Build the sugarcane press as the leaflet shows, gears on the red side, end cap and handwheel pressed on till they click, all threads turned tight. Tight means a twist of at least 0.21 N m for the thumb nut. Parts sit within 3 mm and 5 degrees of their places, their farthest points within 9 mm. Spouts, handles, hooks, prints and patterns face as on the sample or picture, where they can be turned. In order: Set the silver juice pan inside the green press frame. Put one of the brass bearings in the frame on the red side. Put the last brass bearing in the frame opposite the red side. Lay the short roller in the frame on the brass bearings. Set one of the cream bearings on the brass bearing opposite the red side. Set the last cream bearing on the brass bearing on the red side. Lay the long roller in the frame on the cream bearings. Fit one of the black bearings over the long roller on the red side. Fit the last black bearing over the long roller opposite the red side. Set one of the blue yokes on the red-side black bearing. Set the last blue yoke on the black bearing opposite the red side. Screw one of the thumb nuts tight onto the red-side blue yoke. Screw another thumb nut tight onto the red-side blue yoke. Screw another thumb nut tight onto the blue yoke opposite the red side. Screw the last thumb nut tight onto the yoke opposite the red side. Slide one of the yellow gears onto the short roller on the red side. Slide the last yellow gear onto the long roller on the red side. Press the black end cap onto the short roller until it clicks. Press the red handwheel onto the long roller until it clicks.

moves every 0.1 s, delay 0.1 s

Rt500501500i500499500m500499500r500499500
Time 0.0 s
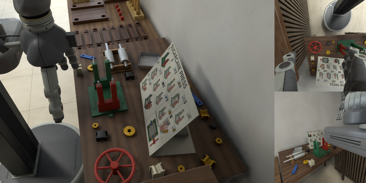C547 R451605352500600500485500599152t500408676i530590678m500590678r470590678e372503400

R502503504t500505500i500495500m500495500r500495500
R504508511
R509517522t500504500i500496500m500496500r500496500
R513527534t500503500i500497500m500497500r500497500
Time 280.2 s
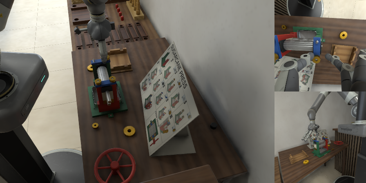C547 R459660458500600500474500597035t500468677i530623659m500526678r470625657e444518393

R511500465t500505499
R514500475t500502500
R510500501t500500501
R507501510t500499500
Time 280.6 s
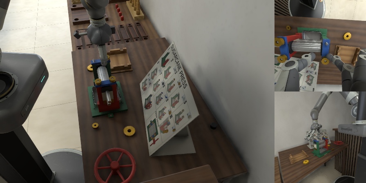C547 R462660450499600501474499597035t500472676i530623659m500531679r470625657e443516388

R505500505m500495499
hold
Rm500495499
R501500501t500504500i500502498m500496499
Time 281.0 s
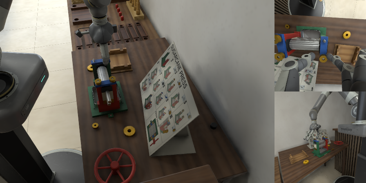C547 R463660452499600500474500597036t500471676i530623659m500530679r470625657e444517389

R504501507t500505500m500497499
R506500511m500498499
R505500508t500505500
Rt500505500
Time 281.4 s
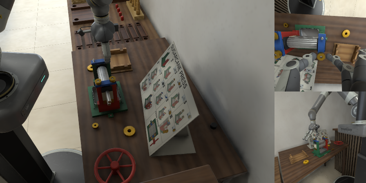C547 R464660455499600500474500597030t500475676i530622660m500528678r470625657e445518391

Rt500502499m500496499
Rt500510496i500500499m500482494r500495504
Rt500520491i500497503m500468487r500493506
Rt500527487i500494505m500461480r500493506
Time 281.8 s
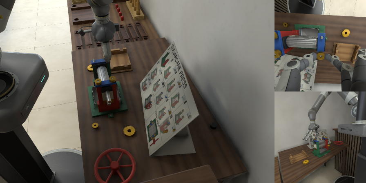C547 R465660455500600500474500597022t500478675i530620661m500523676r470622659e445519391

R500499501500503500500i500493505m500463481r500492506
R500499501500521500500t500528487i500492506m500462481r500492506
R499499501500541500500i500493505r500492506
R499499501500550500500i500493505r500492505
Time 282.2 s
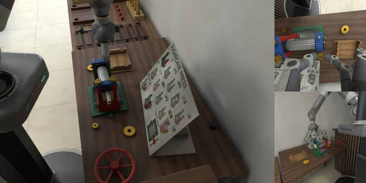C547 R465660455499600500488500599019t500478675i530613667m500521676r470614665e444518392

R499499501500552500500i500496503r500492505
R500499501500552500500r500492505
R500499501500553500500i500500499r500492505
R500499501500553500500r500492504
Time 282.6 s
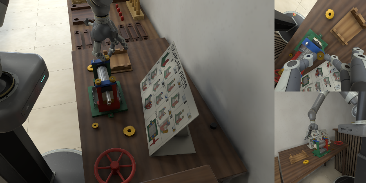C547 R465660455499600500567500574019t500478675i530607671m500521676r470604672e439516396

R500499501499553500500
R501499501499553500500
R501499501500553499500i500505497r500497501
R501499501500554499500
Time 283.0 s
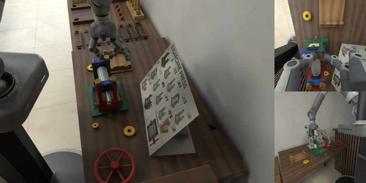C547 R465660455499600499599501515020t500478675i530602674m500521676r470597675e433515401

R501499504501554499500
R503500506500553499500
R503500504500553500500
R503500502500553500500e492500508
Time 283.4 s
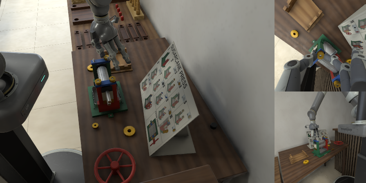C547 R464660455500600500580500440019t500479675i530607671m500521677r470595676e427514405

R505500503500552499500
R508500504500553499500
R510500503500553498500
R512500501500553498500
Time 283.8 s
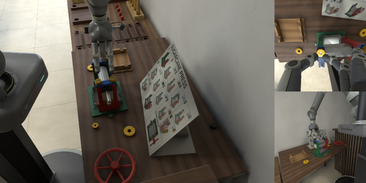C547 R461660456498600500505500400011t500482674i530607671m500517675r470595676e423514409

R512500499500553499500
R513501497500553499500
R513504495499551499500t500516492m500471484
R513504492498541499500
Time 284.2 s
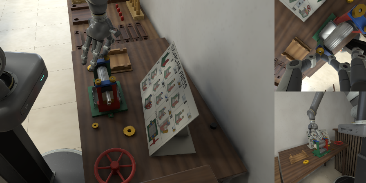C547 R461659458498600501440500420000t500489671i530608671m500512674r470595676e417515413

R513503488498530499500t500518492m500472485e484506517
R512503485498525499500e474509524
R511503484498525498500e468514528
R511503483498520498500t500517492m500471484e473513524
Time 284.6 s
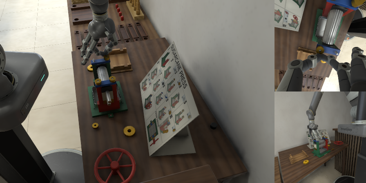C547 R462659460498600502408499462000t500493670i530608671m500509673r470595676e409517421

R510503482t500517492m500470483e487509514
Rm500469483
R509503482t500493505i500517486m500505504r500530481
Rt500494505m500503504
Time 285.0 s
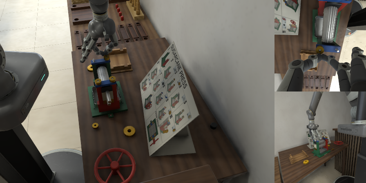C547 R463659460499600502404500473000t500494671i530608671m500510674r470595676e402520426

Rt500495505
Rt500497504m500498501
Rm500496501
Rm500495500
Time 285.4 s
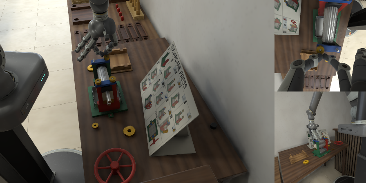C547 R463659460499600503404500473000t500496672i530619662m500515678r470624658e401520426

R501499497500500500500m500493499
Rm500492499
Rt500498501m500494497
Rt500507497i500503497m500484493r500498501
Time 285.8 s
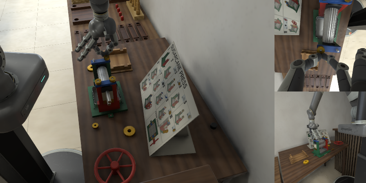C547 R464658460499600504404500473000t500493675i530619662m500513680r470624658e401520426

R500502499t500503499i500502498m500490495r500497503
Rt500503499
Rt500504499i500503498m500490496
Ri500503498m500488495r500500499
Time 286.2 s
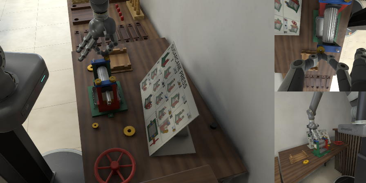C547 R464658460500600503404500473000t500493675i530617664m500512679r470619662e401520426

Rt500505498i500502498m500487495
Rt500506498m500486494r500500499
R500502498r500504496
Rt500499499i500503497m500493496r500505496
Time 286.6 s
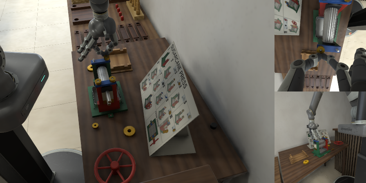C547 R464658460500600503404500473000t500493675i530616665m500512679r470614666e401520426

Rt500487501i500503497m500506499r500509493
Rt500480501i500506496m500514499
Rt500478501m500515500r500509492
Rt500482501i500505496m500512501r500505496
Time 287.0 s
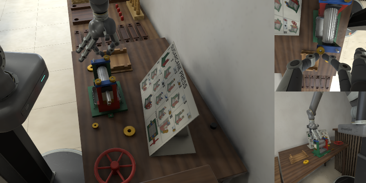C547 R463659460500600503404500473015t500481675i530616664m500519677r470620661e401520426

Rt500492500i500507494m500505500r500504496
Rm500502500
Rt500501500i500504496
hold
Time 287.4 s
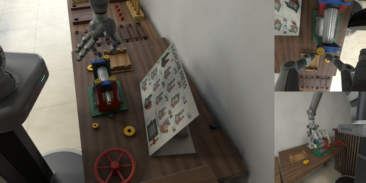C547 R463659460499600503404500473034t500470676i530623658m500527678r470624657e401520426

hold
R500496500
R500492500
R500490500
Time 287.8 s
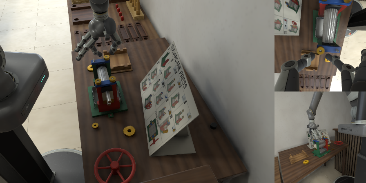C547 R464658460499600503404500473033t500471676i530624657m500527678r470625657e401520426

R500491500
hold
hold
R500500500
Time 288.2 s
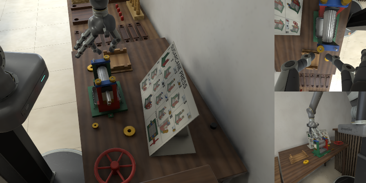C547 R463655460499600503404500473033t500471676i530625657m500527678r470625657e400518424

hold
R500500498
R502502492499500500500
R503505486498500500500
R502509489e499505507
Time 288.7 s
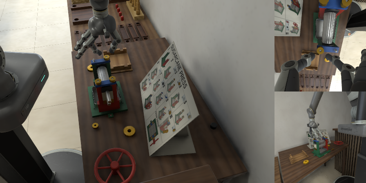C547 R464655457499600502404500473033t500471676i530625657m500527678r470625657e400518424

R500510496499501500500e497508510
R500506500e498505507
hold
hold
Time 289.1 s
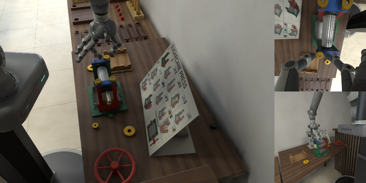C547 R464659456499600500404499474033t500471676i530625657m500527678r470625657e400520427

hold
hold
Rm500499500
R500499500
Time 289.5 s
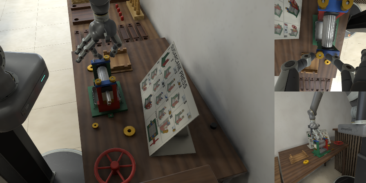C547 R464658456499600500404500474033t500471676i530625657m500527678r470625657e400520427

R500500500500496500500
R500503500500477500500
R500506499500457499500
R500504500500449499500
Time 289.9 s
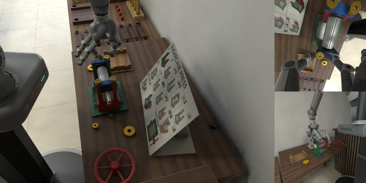C547 R464659456500600500413500451032t500471676i530625657m500526678r470625657e402520426

R500501500500448500500
R500500500500447500500
R500500500500448500500
R500500500500448500500
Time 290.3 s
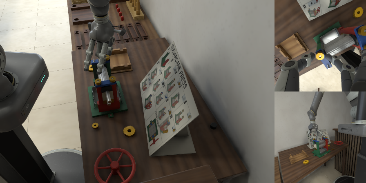C547 R464660455500600500475500403032t500471676i530625657m500526678r470625657e409517421

R500499500500448501500
R500500500500448501500
R500500500500448500500
R499500500500448500500
